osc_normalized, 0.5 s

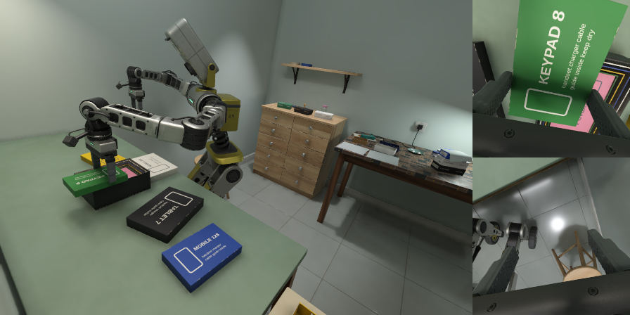R 370 -300 162, 0 0 -100, 35 -94 0, 92. L 467 384 127, 0 1 -100, 50 -87 -1, 97. Base. Camera 340 1134 526, -37 -83 -41, -93 36 11

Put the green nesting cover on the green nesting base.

[0.000, 0.000, 0.000, 0.000, 0.000, 0.000, -0.67, -0.209, -0.547, -0.015, -0.004, 0.001, 0.013, -0.73, 0.000, 0.000, 0.000]
